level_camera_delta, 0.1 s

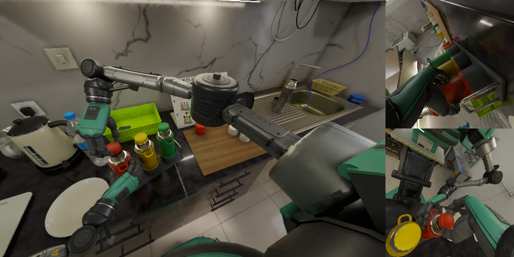R -255 321 268, -1 100 -1, -8 -1 -100, 38, tips 15 20 124, 24 73 125, 6 73 125, -10 43 56, -22 41 51. L -252 447 262, -49 17 85, -87 0 -50, 63, tips 15 -8 124, 21 -86 126, 4 -87 125, -12 -86 122, -28 -86 109. Base. Head -23 40. Camera 553, 1 67 74, 100 -1 0

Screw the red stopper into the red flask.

R500507499500512500485t501517496i499491498m500492498r500500500l500500500 L500500500500500500483t503456489i499523497m500511498r500506500l500500500 B500500500
